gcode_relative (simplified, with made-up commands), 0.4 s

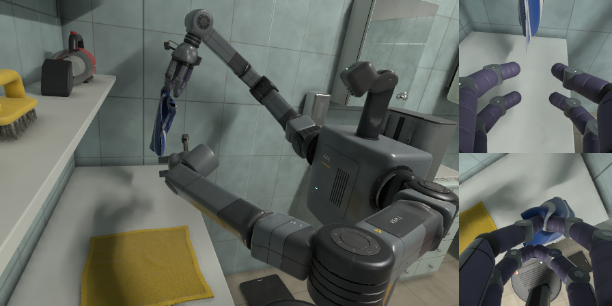R 568 -453 1290, 34 0 -94, -41 -90 -15, 0, tips 22 3 173, 22 22 174, -22 4 177, -22 -8 177. L 565 -278 1052, 12 -89 -45, -99 -12 -1, 39, tips 22 29 176, 22 -29 176, -22 -29 176, -22 29 176. Camera 690 588 1445, -32 -88 -35, -95 30 11

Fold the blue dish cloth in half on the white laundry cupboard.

T1 G91 G1 X-0.1 Y0.0 Z0.0
T2 G91 G1 X27.6 Y-58.8 Z-28.3 A-5.2 B0.1 C0.6 S39.4
